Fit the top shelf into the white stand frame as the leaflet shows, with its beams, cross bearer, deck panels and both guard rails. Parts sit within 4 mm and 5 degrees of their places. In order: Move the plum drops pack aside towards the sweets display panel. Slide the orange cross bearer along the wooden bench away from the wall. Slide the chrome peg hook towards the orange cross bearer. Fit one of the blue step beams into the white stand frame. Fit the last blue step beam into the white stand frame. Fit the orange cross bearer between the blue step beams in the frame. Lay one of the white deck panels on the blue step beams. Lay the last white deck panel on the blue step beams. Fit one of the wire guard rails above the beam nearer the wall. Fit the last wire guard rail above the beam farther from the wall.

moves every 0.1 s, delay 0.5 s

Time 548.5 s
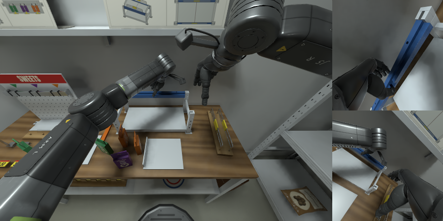C543 R529554330500600500500500600096t515488623i521606624m504606625r487607622l472604602e603525285 L484591386454589496482487402043t515482624i521424626m504425626r487424621l472422610e447556308 E500537

L445495480503501500500
L445497491503501500500
L443498503503501500500e460500479
L442500512503501500500e468500481
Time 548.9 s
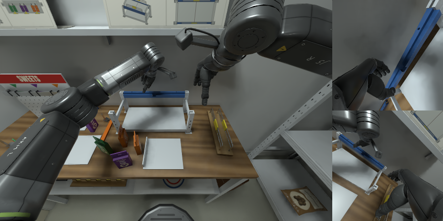C543 R529554330500600500500500600096t515488623i521606624m504606625r487607622l472604602e603525285 L470581379454589500482490402046t515484624i521423626m503423626r487422621l472420610e429554307 E500537

L441504518503501501500e473503482
L442510520503501501500
L445516519503501500500
L446521517503501500500
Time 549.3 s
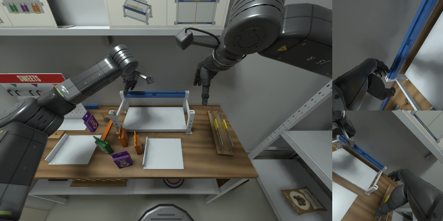C543 R529554330500600500500500600096t515488623i521606624m504606625r487607622l472604602e604525285 L448579372454589505480495402046t515484624i521423626m503423626r487422621l472420610e406558299 E500537

L447528514503501500500
L448534512503501501500
L450537510504501501500
L452539510e491513488
